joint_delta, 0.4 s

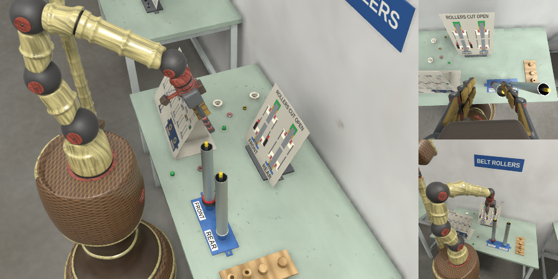R joints -1 -19 17 117 12 48 -35, 466 47 435, 30 15 -94, 48 -88 1, 66. Torso joints 167. Base. Camera 691 -1049 1539, -13 67 -73, 99 16 -3

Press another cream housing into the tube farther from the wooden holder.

R350590503428419492734500 B500500500
